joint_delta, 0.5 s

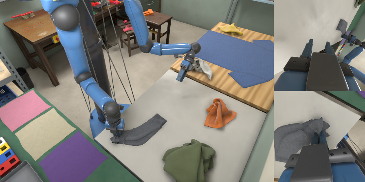R joints 15 -11 111 0 -99 45, 356 -290 165, 1 0 -100, -87 -49 -1, 8. L joints 26 9 90 44 -115 -13, 449 239 236, 0 -71 -71, 0 -71 71, 44. Torso joints 720. Base. Camera 780 -615 1047, -44 53 -72, 79 61 -3

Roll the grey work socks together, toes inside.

R510490567536472480498 B500500500
